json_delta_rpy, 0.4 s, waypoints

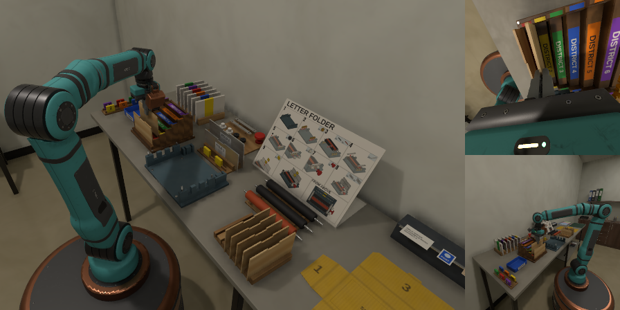R 415 262 140, 0 0 -100, 100 -8 0, 3. Camera -162 -809 802, 58 56 -59, 72 -69 6

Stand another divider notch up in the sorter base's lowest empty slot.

{"arm": {"position": {"x": 0.3, "y": -0.7, "z": -19.4}, "grip": 0.00}}
